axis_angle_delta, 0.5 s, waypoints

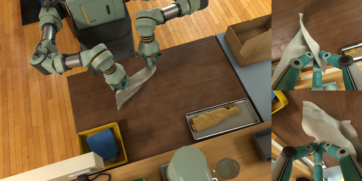R 544 21 1046, 10 24 -97, -57 81 14, 2, tips 0 -9 146, 6 7 146, -6 8 146. L 468 171 1038, 22 1 -97, -19 98 -3, 0, tips 0 12 147, 5 -2 149, -5 -1 148. Base. Camera 1003 17 1953, -42 5 -91, 27 96 -7

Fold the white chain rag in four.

right position: 0.5 -1.7 3.1; rotation: 0.15 -0.42 -0.89 15.1; gripper: 0.0; thumb: 0.0 1.3 -0.8; index: -0.4 -0.5 -0.2; middle: 0.4 -0.6 -0.3
left position: 4.6 0.2 3.1; rotation: 0.15 -0.46 -0.88 12.3; gripper: 3.4; thumb: 0.0 -2.4 -1.4; index: -3.3 1.8 -2.9; middle: 3.2 1.7 -2.7
base: 0.0 0.0 0.0
